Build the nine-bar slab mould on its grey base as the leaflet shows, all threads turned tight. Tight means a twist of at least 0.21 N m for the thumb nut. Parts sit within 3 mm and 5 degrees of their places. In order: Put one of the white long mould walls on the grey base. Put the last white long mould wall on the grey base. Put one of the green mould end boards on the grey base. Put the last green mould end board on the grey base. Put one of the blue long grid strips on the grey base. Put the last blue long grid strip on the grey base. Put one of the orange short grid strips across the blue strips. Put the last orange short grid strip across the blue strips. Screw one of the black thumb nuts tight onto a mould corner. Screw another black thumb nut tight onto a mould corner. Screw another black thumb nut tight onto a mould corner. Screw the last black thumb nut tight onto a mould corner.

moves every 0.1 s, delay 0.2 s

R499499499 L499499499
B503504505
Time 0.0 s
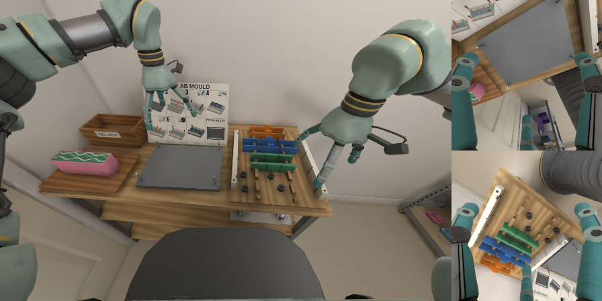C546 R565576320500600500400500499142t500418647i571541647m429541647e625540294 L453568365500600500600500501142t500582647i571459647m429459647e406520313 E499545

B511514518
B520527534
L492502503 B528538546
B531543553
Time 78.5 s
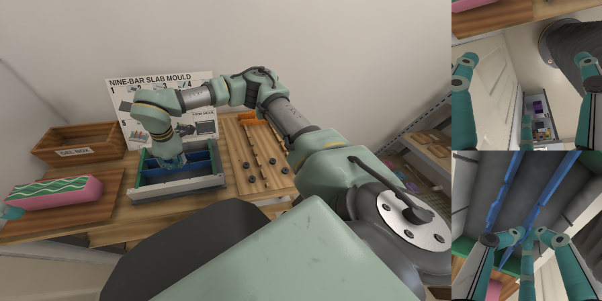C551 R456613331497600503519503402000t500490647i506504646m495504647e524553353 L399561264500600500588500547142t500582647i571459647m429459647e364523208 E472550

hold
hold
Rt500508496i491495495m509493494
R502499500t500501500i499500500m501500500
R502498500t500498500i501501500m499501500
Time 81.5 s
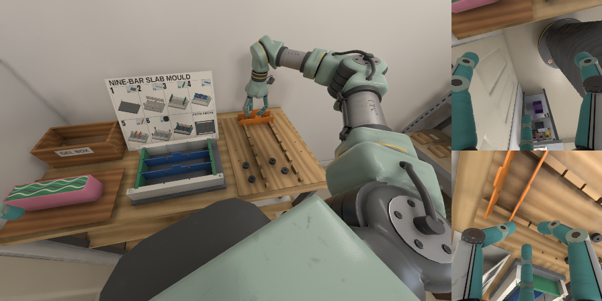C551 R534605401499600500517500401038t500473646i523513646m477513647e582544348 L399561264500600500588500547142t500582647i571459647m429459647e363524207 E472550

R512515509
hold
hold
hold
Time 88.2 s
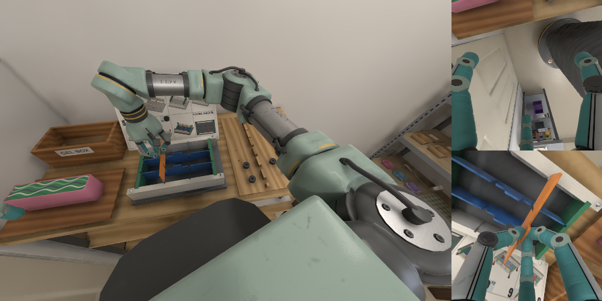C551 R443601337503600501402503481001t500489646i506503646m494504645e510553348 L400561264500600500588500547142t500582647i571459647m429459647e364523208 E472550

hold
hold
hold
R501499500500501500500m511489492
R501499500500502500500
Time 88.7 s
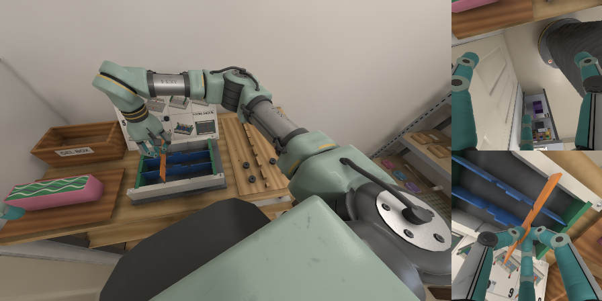C551 R443601337503600501402503481001t500489646i506503646m494504645e510553348 L400561264500600500588500547142t500582647i571459647m429459647e364523208 E472550

R501500500500503500500
hold
R502500500
R502501500
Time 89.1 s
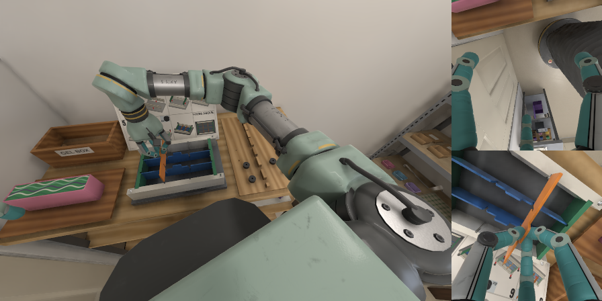C551 R443602337504600500402504483001t500489646i506503646m494503645e510553348 L400561264500600500588500547142t500582647i571459647m429459647e364523208 E472550

R502503500t501515492i489488491
R501505499
R501506499
R501507499
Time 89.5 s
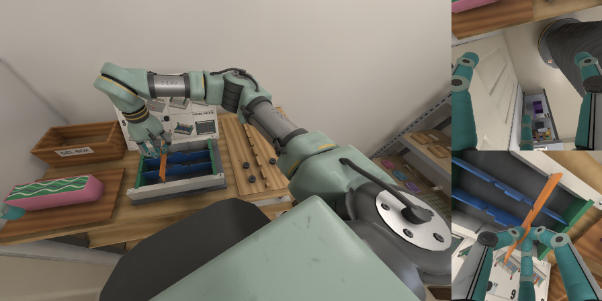C551 R443602337504600500401504483001t500489646i506503646m494503645e510553348 L400561264500600500588500547142t500582647i571459647m429459647e364523208 E472550

hold
hold
hold
hold
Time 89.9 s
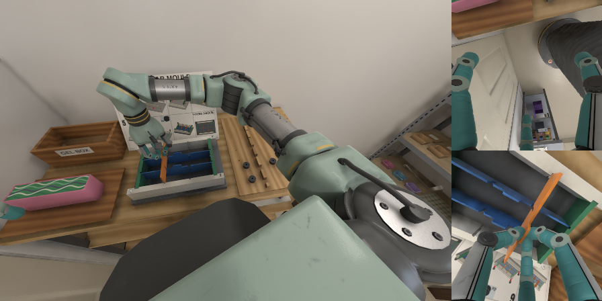C551 R443605337504600500401504483001t500489646i506503646m494503645e510555348 L400561264500600500588500547142t500582647i571459647m429459647e364523208 E472550

R502505499
R502512499501500501500
R502519499t501515491m510489491
R501522500
R501522500
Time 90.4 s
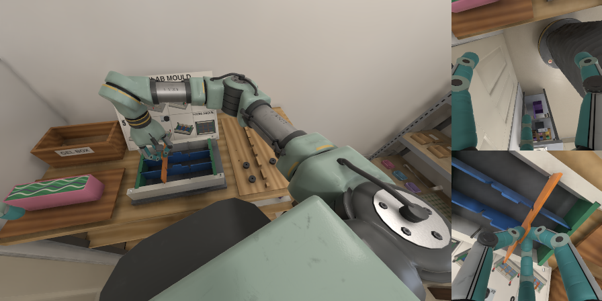C551 R443606337503600501401503483001t500489646i506503646m494503645e510556348 L400561264500600500588500547142t500582647i571459647m429459647e364523208 E472550

R502520500
R502513499
Rt501515492i490487492m509490493
hold
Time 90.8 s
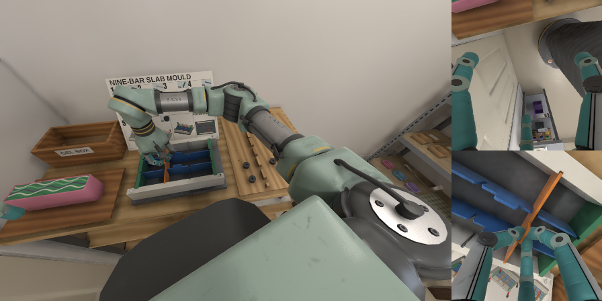C551 R443615337503600501401503483001t500488646i506503646m494503645e511562348 L400561264500600500588500547142t500582647i571459647m429459647e364523208 E472550

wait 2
Rt500508496i495494496m505495496
R501498500t500501500i500500499m501500500
R501497500t500499500i501501500m499501500
R502495500t500497500i502501500m498501500
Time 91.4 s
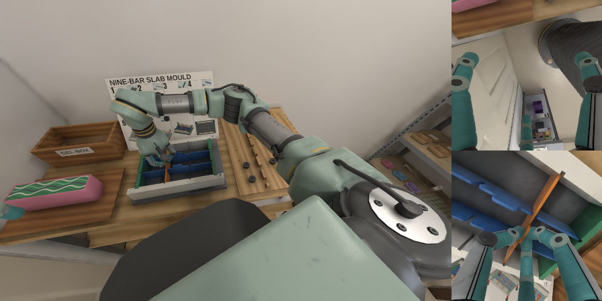C551 R443616337503600501401503483001t500488646i506503646m494503645e511563348 L400561264500600500588500547142t500582647i571459647m429459647e364523208 E472550

R504485501500498500500t500497500i503501500m496501500
R509475505500496500500t500492499i510505500m491504500
R521469516500491500500t500487499i518510499m483509500
R534470528500485500500t500490500m485508501
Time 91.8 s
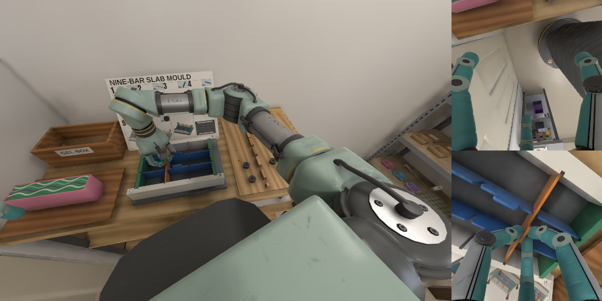C551 R443614337503600501402503483007t500485647i509505646m492505646e511562348 L400561264500600500588500547142t500582647i571459647m429459647e364523208 E472550

R545479537499480500500i509505500m491505501
R551489542499477500500i502501501m497502501
R554496544499476500500i499500501
R554498544499475500500
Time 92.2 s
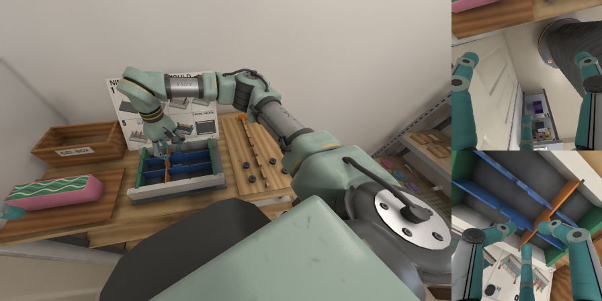C551 R452605345503600502405503469038t500474646i524514646m477513646e520554352 L400561264500600500588500547142t500582647i571459647m429459647e364523208 E472550

R554498544499475500500
R554498544499475500500
R555499544500475500500
R555499545500476500500
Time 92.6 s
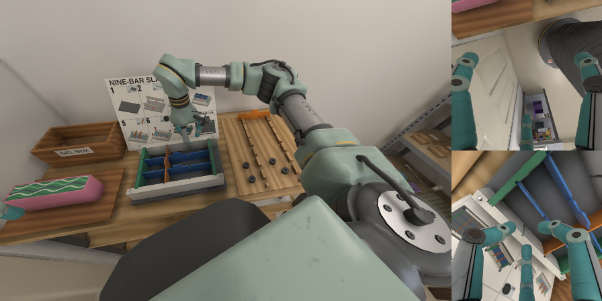C551 R466605357502600501415502447039t500473647i524514647m476514647e538551355 L399561264500600500588500547142t500582647i571459647m429459647e364523207 E472550

R554499545500475500500
R554499545499475500500
R554498544500475500500
R554499544500475500500
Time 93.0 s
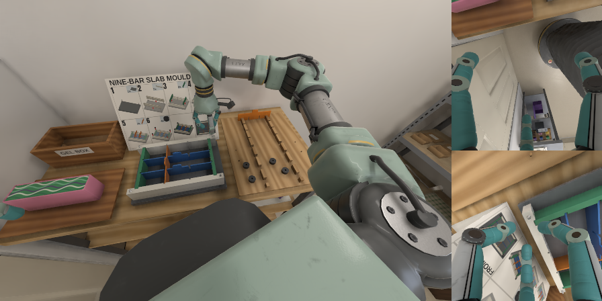C551 R486605374502600501435502424039t500473647i524514647m476514647e553548355 L399561264500600500588500547142t500582647i571459647m429459647e364524207 E472550

R554499544500475500500
R554499544500475500500
R554499544500475500500
R554498544500475501500
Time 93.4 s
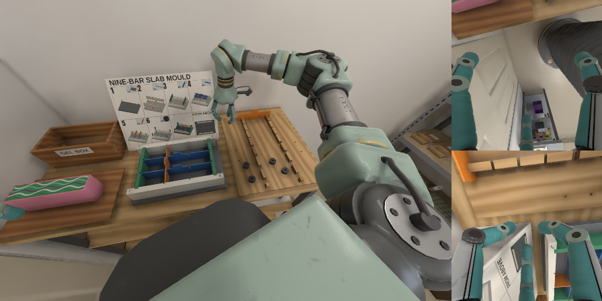C551 R503605389501600500459501409039t500473647i524514647m476514647e564546354 L399561264500600500588500547142t500582647i571459647m429459647e364524207 E472550

R553498544500475501500
R553499544500475500500
R552503543500475500500
R549507540501477500500
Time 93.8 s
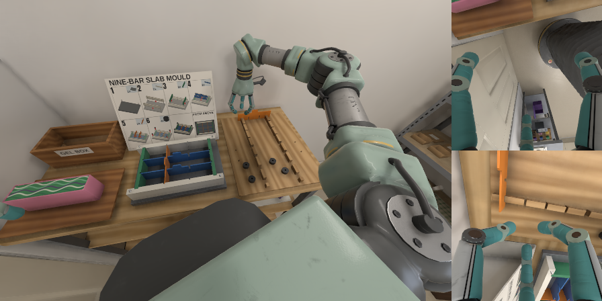C551 R521605404500600500486500401039t500473647i524514647m476514647e569544352 L399561264500600500588500547142t500582647i571459647m429459647e364524207 E472550

R538514530501482500500
R525518519501488500500
R513515509
R505508503
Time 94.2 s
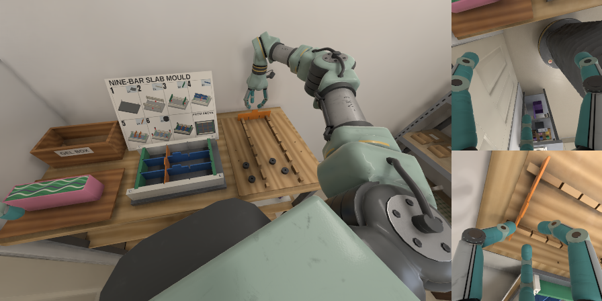C551 R537607417500600500512500401039t500473647i524514647m476514647e567545353 L399561264500600500588500547142t500582647i571459647m429459647e363524207 E472550

hold
hold
hold
hold
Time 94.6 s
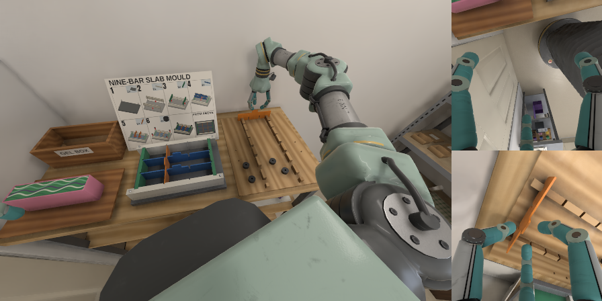C551 R540611420500600500517500401039t500473647i524514647m476514647e565548353 L399561264500600500588500547142t500582647i571459647m429459647e364523207 E472550

hold
R500499497
hold
R500498497
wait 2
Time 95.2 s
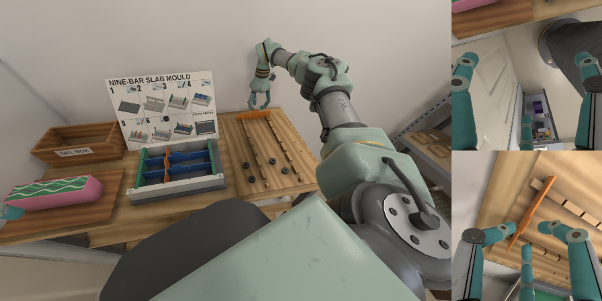C551 R540611419500600500517500401039t500473647i524514647m476514647e565548353 L399561264500600500588500547142t500582647i571459647m429459647e364523207 E472550

hold
R500505498t500504500i496498500m504498500
R499511498t500505500
R499517498t500505500i496497500m504497500
R500517498t500505500i496497500m504497500
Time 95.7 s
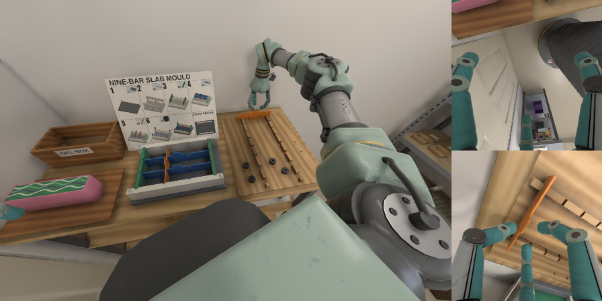C551 R540612419500600500517500401035t500475647i522513647m478513647e566548353 L399561264500600500588500547142t500582647i571459647m429459647e364524207 E472550

R500513498t500505500i496497500m504497500
R501508498t500505500i495498500m505498500
Rt500505500i495498500m505498500
R501501498t500505500i495498500m505498500
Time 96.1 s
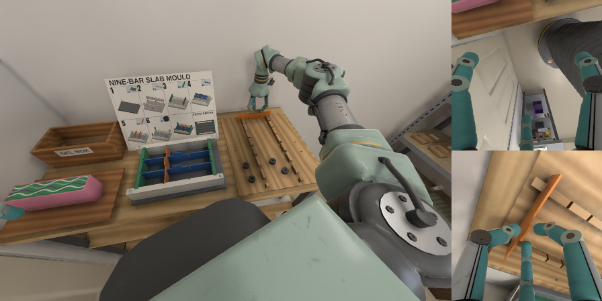C551 R539617419500600500517500401025t500481647i518510647m482510647e565551353 L399561264500600500588500547142t500582647i571459647m429459647e364523207 E472550

Rt500505500i495497500m505497500
Rt500505500i495497500m505497500
Rt500505500i495497500m505497500
Rt500501500i495497500m505497500
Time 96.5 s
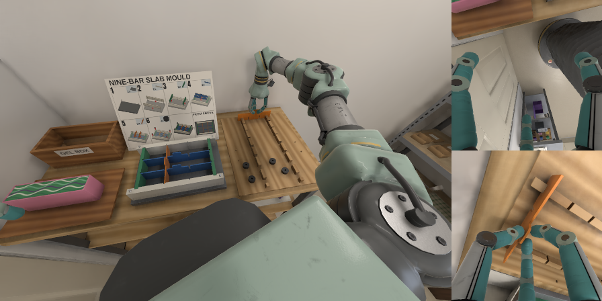C551 R540618419500600500517500401011t500487647i512507647m488507647e565552353 L399561264500600500588500547142t500582647i571459647m429459647e363524207 E472550

Rt500500499i500499499m506496499
Rm506496499
Rt500508497i493495496m506495496
R500499498t500515494i485491492m511493492
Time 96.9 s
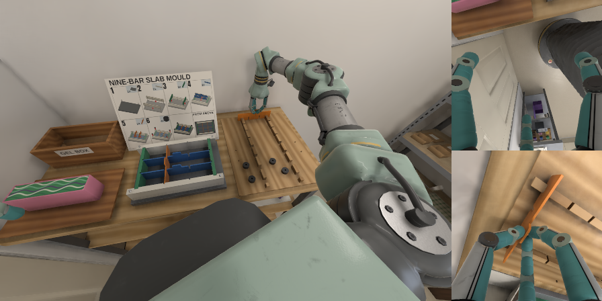C551 R540618419500600500517500401006t500488647i509506647m492505648e565552353 L399561264500600500588500547142t500582647i571459647m429459647e364524207 E472550

R500498498t500518491i481489488m515490488
R500496498i484489489m515489488
R500485498
R500472498t500515492
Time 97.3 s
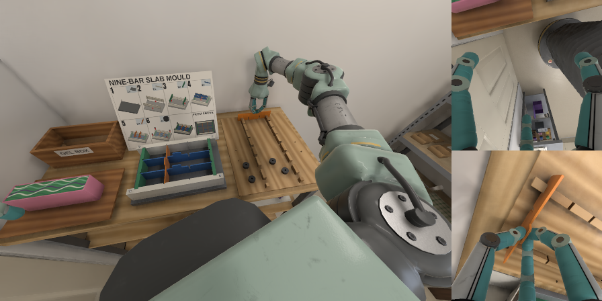C551 R539618419500600500517500401001t500490647i506505646m494505647e565552353 L399561264500600500588500547142t500582647i571459647m429459647e363523207 E472550

R499454496i486488489m514488489
R496442492500502500500
R487441481500507500500
R477448469500513499500
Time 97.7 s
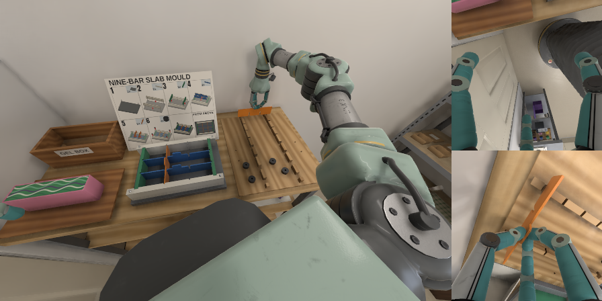C551 R539609419500600500517500401001t500490647i506505646m494505646e566548353 L399561264500600500588500547142t500582647i571459647m429459647e363523207 E472550

R467465456500519499500
R460480448500522499500
R457491444500524500500
R456496443500525500500i487487490m513488489
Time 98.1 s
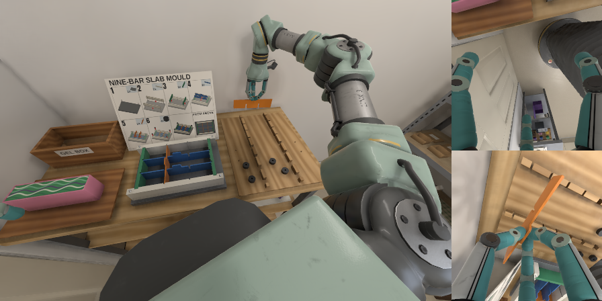C551 R533595412501600501505501400001t500490647i506505646m494505646e570538351 L399561264500600500588500547142t500582647i571459647m429459647e363523207 E472550

R456498442500525500500
R456499442500525500500
R456498444500525500500i484490489m516490488e485509506
R456498445500525500500
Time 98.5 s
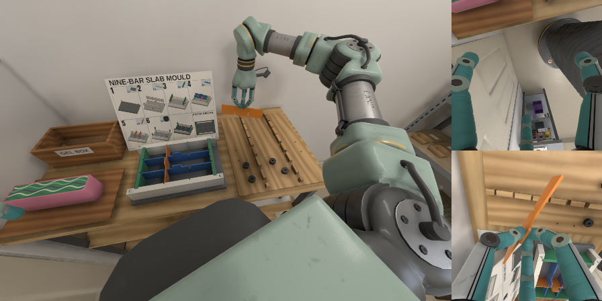C551 R517593391502600501475501403000t500490647i506504646m494504646e574538350 L399561264500600500588500547142t500582647i571459647m429459647e363524207 E472550

R457499448500526500500
R457499450500526500500
R458499453500526500500
R459499455500525500500
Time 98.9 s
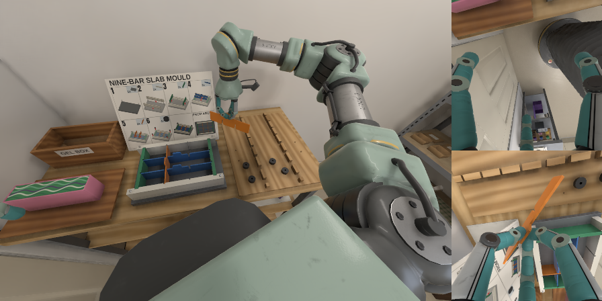C551 R502593374502600501449502414000t500490647i506505646m494505646e569540352 L399561264500600500588500547142t500582647i571459647m429459647e364524207 E472550

R460499459500525500500
R461499462500525500500
R462499465500525500500
R462499467500525500500
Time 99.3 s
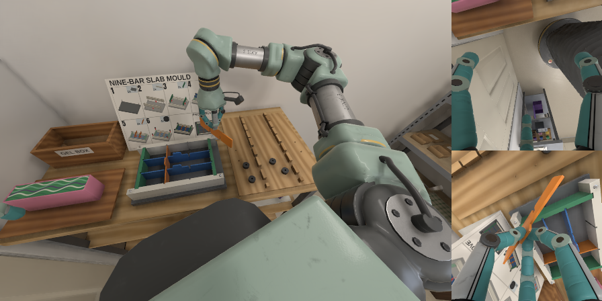C551 R490593361503600501429503429000t500490647i506505646m494505646e558543354 L399561264500600500588500547142t500582647i571459647m429459647e364524207 E472550

R463499469500525501500
R463500471500525501500
R464505472501524501500
R466512474501523500500
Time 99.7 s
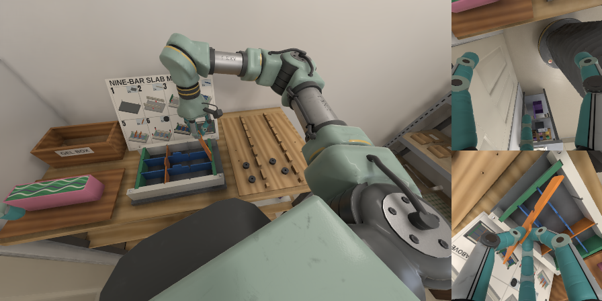C551 R476593349503600500411503455000t500490647i506505646m494505646e545545355 L399561264500600500588500547142t500582647i571459647m429459647e364524207 E472550

R475519480501517500500
R485523487500511500500
R494518494
hold
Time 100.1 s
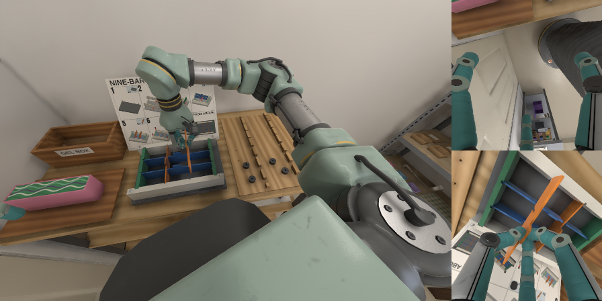C551 R465597342503600501403504478000t500490647i506505646m494505646e532550355 L399561264500600500588500547142t500582647i571459647m429459647e364524208 E472550

hold
R502500499
hold
hold
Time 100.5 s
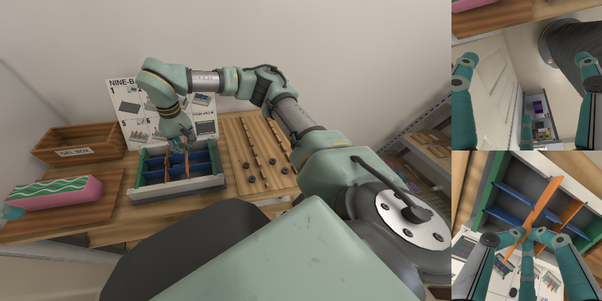C551 R464601341503600500402503480000t500490647i506505646m494505646e530553354 L400561264500600500588500547142t500582647i571459647m429459647e364524207 E472550

hold
hold
R503499501
hold
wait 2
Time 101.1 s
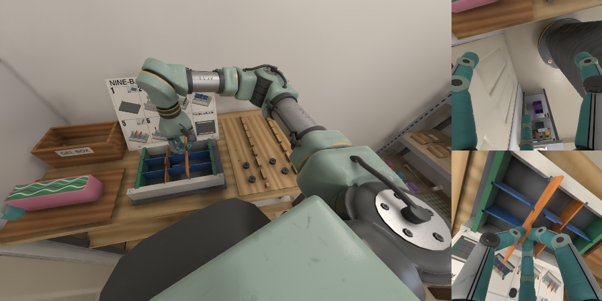C551 R464601341503600500402503480000t500490647i506505646m494505646e530554354 L399561264500600500588500547142t500582647i571459647m429459647e364524207 E472550

R501499500
R501499500500501500500
hold
R502500500
R502501500499500499500
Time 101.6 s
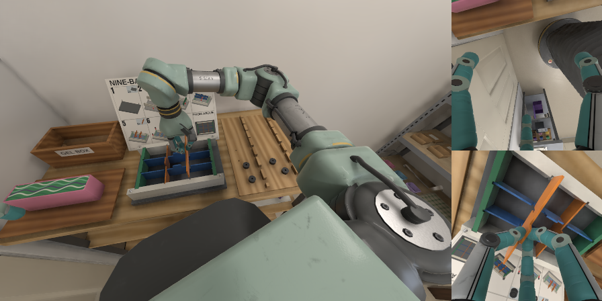C551 R464601341503600500402503481000t500490647i506505646m494505646e531554354 L399561264500600500588500547142t500582647i571459647m429459647e364524207 E472550

R502503500
R502505500
R502506500
R501507500
